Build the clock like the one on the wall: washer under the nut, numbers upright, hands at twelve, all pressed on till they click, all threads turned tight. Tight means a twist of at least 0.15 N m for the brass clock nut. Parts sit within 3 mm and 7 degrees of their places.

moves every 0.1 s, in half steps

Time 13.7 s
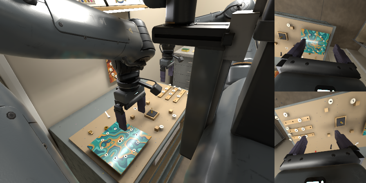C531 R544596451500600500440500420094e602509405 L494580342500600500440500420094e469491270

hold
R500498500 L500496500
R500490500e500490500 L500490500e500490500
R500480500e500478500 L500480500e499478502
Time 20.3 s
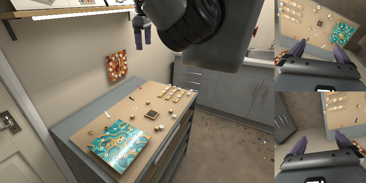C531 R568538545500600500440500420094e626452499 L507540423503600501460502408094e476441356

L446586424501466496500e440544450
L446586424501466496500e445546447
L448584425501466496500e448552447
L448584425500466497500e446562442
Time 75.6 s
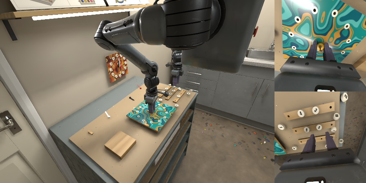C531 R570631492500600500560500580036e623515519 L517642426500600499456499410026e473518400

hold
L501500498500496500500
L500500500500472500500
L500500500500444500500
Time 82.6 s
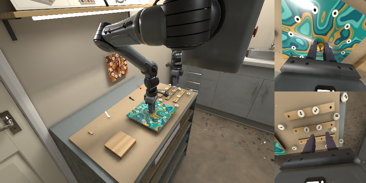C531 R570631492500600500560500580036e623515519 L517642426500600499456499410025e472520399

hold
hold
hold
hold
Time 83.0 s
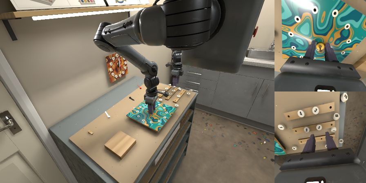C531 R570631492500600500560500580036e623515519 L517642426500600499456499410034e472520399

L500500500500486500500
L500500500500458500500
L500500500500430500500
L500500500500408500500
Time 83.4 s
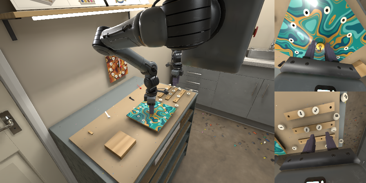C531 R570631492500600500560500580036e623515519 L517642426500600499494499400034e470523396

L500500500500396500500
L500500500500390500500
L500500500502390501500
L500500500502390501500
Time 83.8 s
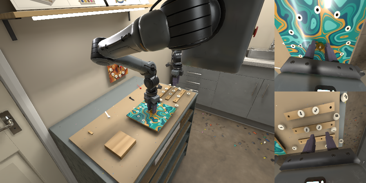C531 R570631492500600500560500580036e623515519 L517642426500600500569500428034e467531389

L500500500500390500500
L497500500500392500500
L500500500500392500500
L500500500500390500500
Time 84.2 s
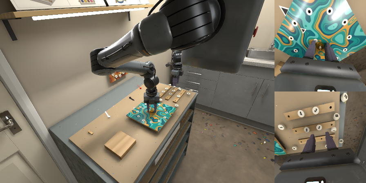C531 R570631492500600500560500580036e623515519 L517642426500600500600500502034e467540383

L500502500500390500500
L500502500500390500500
L500500500500392500500e507526482
L500500500500390500500e501506496
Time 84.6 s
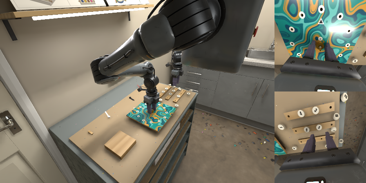C531 R570631492500600500560500580036e623515519 L517642426500600500565500576034e468547378

L500500500500390500500
L500500500500392500500e502502501
L501500498500390500500e499494504
L499498502500390500500e500496503
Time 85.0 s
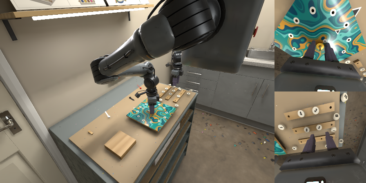C531 R570631492500600500560500580036e623515519 L517642426500600500488500599034e468547378

L501500498500390500500e500498503
L500500500500390500500e502500501
L502500501500392500500e500498503
L500500500500390500500e501504498
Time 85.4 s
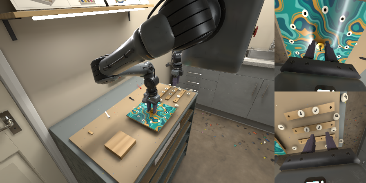C531 R570631492500600500560500580036e623515519 L517642426499600500419500558034e468547378

L500500500500390500500e500502500
L500500500500390500500e499498502
L500500500500400500500e499496502
L500500500501418498500
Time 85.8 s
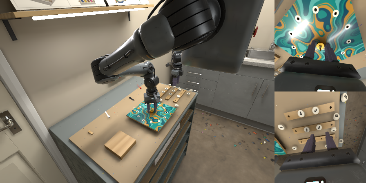C531 R570631492500600500560500580036e623515519 L517642426500600500401500484034e468547378

L500500500501446498466
L500502500500476500500
L499500502
hold
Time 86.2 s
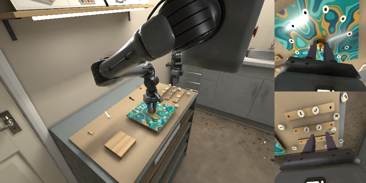C531 R570631492500600500560500580036e623515519 L517642426500600500406500467025e468549377

hold
hold
L501500498500516500500
L501500498500542500500e497484513
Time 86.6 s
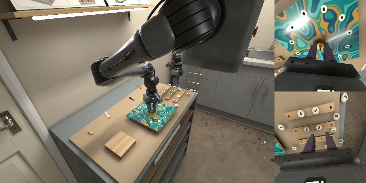C531 R570631492500600500560500580036e623515519 L517642426500600500403500476025e468548377

L501500498500570500500
L500500500500592500500
L500500500499604502500e497466526
L500500500499608502500
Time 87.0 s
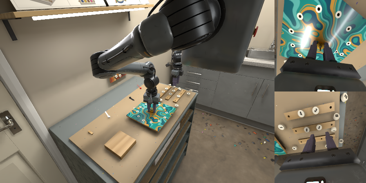C531 R570631492500600500560500580036e623515519 L517642426500600500411500545025e467542381

L500500500500610500500
L500500500500610500500e500466526
L500500500499610502500
L500500500500610500500e506462531
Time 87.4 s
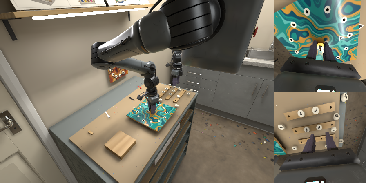C531 R570631492500600500560500580036e623515519 L517642426500600500473500596025e467535387

L500500500500610500500
L500500500502610501500
L499500502502610501500
L499500502500610500500e507476519
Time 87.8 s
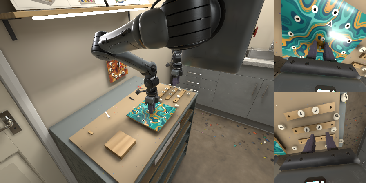C531 R570631492500600500560500580036e623515519 L517642425500600500554500584025e469527393

L499500502500608500500e502494504
L499500502502608501500e502494504
L499500502502610501500e500494503
L499500502500610500500e498506496
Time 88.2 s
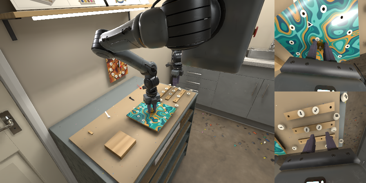C531 R570631492500600500560500580036e623516519 L517642425500600500598500517025e469525394

L500500503500610500500e500500500
L500500503500610500500e502496504
L502500501500610500500e500502500
L502500501500610500500e498504496
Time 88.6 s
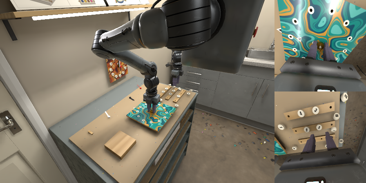C531 R570631492500600500560500580036e623516519 L517642425500600500579500439025e469526394

L502500501500610500500e502498501
L502500501500610500500e500494503
L502500501500610500500e499496502
L502500501500610500500e502496504
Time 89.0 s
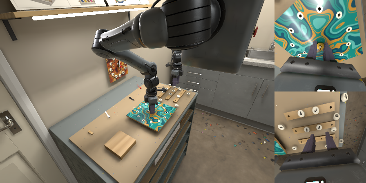C531 R570631492500600500560500580036e623516519 L517642426500600500508500400025e469525394

L502500501500600500500
L502500501500582500500
L503500500500554500500
L501500498500524500500
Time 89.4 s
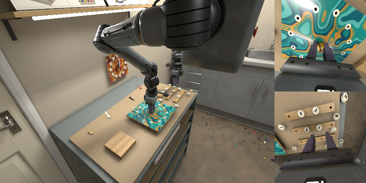C531 R570631492500600500560500580036e623516519 L517642426500600500457500410025e471521398

hold
L500500500
hold
L500500500500500500510
L500500500500500500509
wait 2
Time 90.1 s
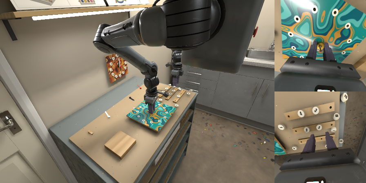C531 R570631492500600500560500580036e623516519 L517642426500600500456500410027e471521398

hold
L500500500
L500500500500484500500
L500500500500458500500
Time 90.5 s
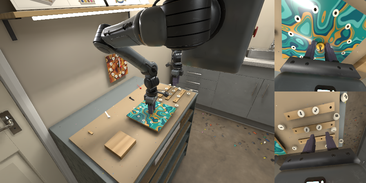C531 R570631492500600500560500580036e623516519 L517642426500600500460500408034e471522397

L500500500500430500500
L502500501500406500500
L500500500500392500500
L500500500500388500500
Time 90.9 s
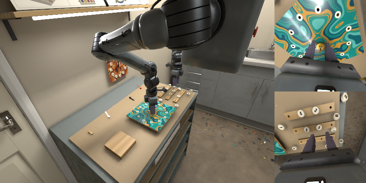C531 R570631492500600500560500580036e623516519 L517642426500600500525500403034e468528392

L500500500500388500500
L500500500500388500500
L500500500502388501500
L500500500502388501500
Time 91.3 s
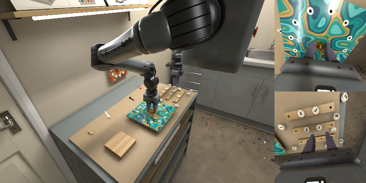C531 R570631492500600500560500580036e623516519 L517642426500600500590500456034e467537385

L500502500500388500500
L500502500500388500500
L500500500500388500500
L500500500500388500500
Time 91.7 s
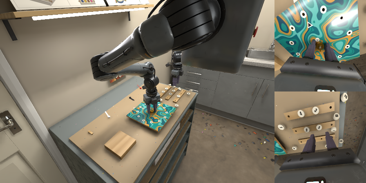C531 R570631492500600500560500580036e623516519 L517642426500600500592500538034e467545379

L500500500500388500500e503514490
L500500500500386500500e503504497
L502500501500388500500e500498503
L501500498500388500500e500500503
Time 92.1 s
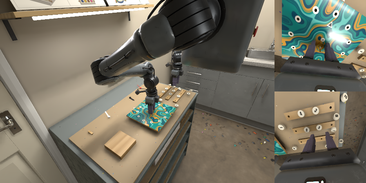C531 R570631492500600500560500580036e623515519 L517642426500600500531500595034e468547378

L500500500500398500500e499498502
L500500500500416500500
L500500500500444500466
L501500498500474500500
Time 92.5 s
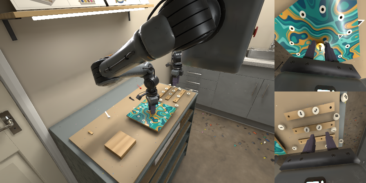C531 R570631492500600500560500580036e623515519 L517642426500600500470500595034e468549377

hold
hold
hold
hold
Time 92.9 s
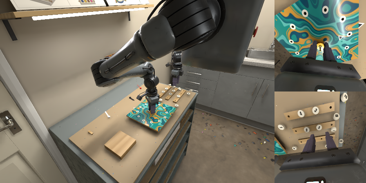C531 R570631492500600500560500580036e623516519 L517642426500600500467500594025e468549377

L500500500500516500500
L500500500500542500500
L500500500500568500500e496476517
L500500500500590500500
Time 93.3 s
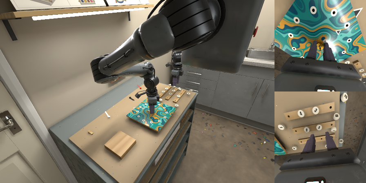C531 R570631492500600500560500580036e623515519 L517642426500600500505500600025e468546378

L500500500500604500500
L500500500500608500500
L500500500500608500500
L500500500500608500500e500462528
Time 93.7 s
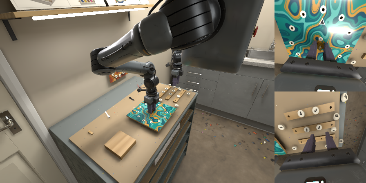C531 R570631492500600500560500580036e623515519 L517642426500600500576500565025e467540383

L500500500500608500500
L500500500500608500500
L500500500500608500500
L500500500500608500500
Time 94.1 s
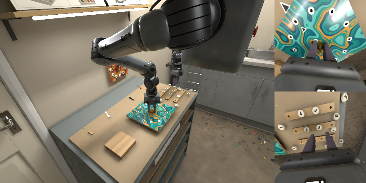C531 R570631492500600500560500580036e623515519 L517642426500600500599500488025e467531389

L500500500500606500500e512460533
L500500500502608501500e509472523
L500500500502608501500e507484514
L500500500500608500500e503494505
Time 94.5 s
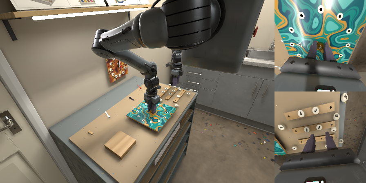C531 R570631492500600500560500580036e623515519 L517642426500600500560500420025e469525394

L500500500500598500500e498506496
L500500500500580500500e498506496
L500500500500556500500
L500500500500526500500
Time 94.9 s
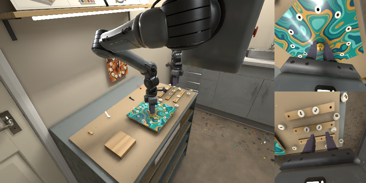C531 R570631492500600500560500580036e623515519 L517642426500600500512500401025e469525394

hold
hold
L500500500500514500500
L500500500500528500500
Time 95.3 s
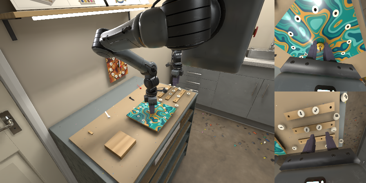C531 R570631492500600500560500580036e623515519 L517642426500600500504500400024e470525395

L500500500500532500500
L500500500500530500500
L500500500500518500500
hold
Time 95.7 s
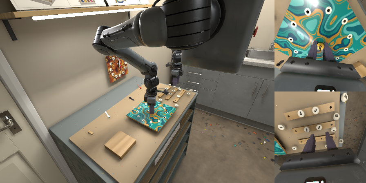C531 R570631492500600500560500580036e623515519 L517642426500600500488500401023e470523396

hold
L500500500500510500500
L500500500500516500500
L500500500500520500500
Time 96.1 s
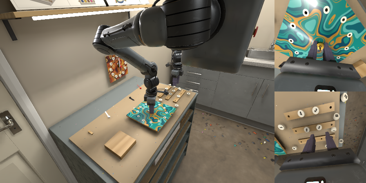C531 R570631492500600500560500580036e623515519 L517642426500600500481500402023e471522397

L500500500500520500500
L500500500500514500500
hold
hold
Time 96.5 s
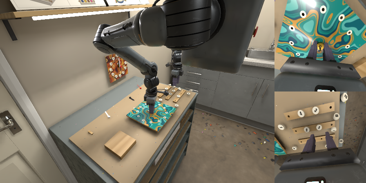C531 R570631492500600500560500580036e623515519 L517642426500600500475500403023e471521398

R488504490 L500500500500504500511
R474510475 L500496500500502500500
R458518463 L500476500500498500500
R453522456 L496448499500490500513
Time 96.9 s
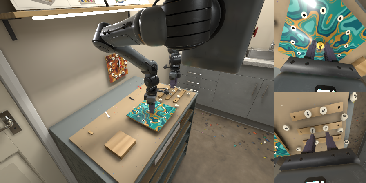C531 R564634486500600500560500580036e615518520 L517639426500600500476500403036e471520397

R461524465 L479432491500476500500
R477522478 L461434478500460500500
R491514490 L434458466500442500500
L411486454500430500500
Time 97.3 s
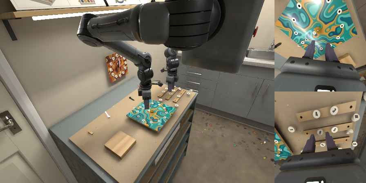C531 R559638482500600500560500580036e606523519 L506627420500600500512500401036e461511388

L401500447500424500500
L401500447500424500500
L401500447500424500500e453516381
L401502447500424500500e463518381
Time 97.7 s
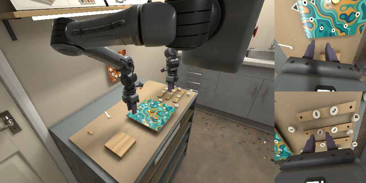C531 R559637482500600500560500580036e606523520 L484627408500600500565500424036e449512365

L400502445500426500500e476506394
L400500448500426500500
L400500448500424500500
L401500447500426500500
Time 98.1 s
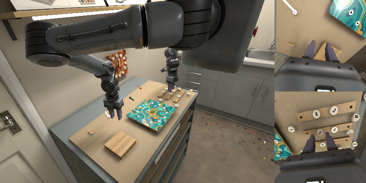C531 R559637482500600500560500580036e606523519 L462627397500600500596500472036e445513342

L401500447500426500500
L400500448500424500500
L402502449500424500500
L409504453499428502500
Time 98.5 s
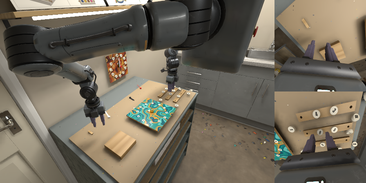C531 R559637482500600500560500580036e606523519 L440628385500600500596500529036e446513327

L439514467499442502500
L472524484500458500500e501510498
L491518495500478500500
L497506500
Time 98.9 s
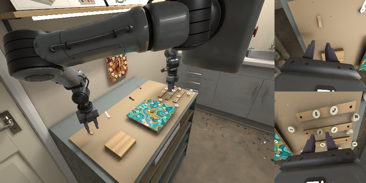C531 R559637482500600500560500580036e606523519 L434631382500600500585500553036e446515325

hold
hold
R500514500
R500528500
R498532499
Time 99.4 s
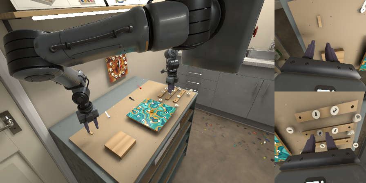C531 R560641482500600500560500580036e605524519 L434631382500600500585500553036e446515325

R497532500
R500528500
R502522501e488506498
R500512500e490502500
